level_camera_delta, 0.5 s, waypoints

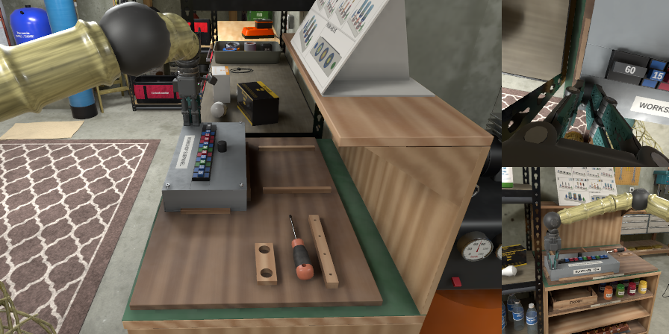R -186 461 1098, 0 100 0, -6 0 -100, 15. Camera 558, 0 50 86, 100 -1 0

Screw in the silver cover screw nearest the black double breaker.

R499502504500480500485
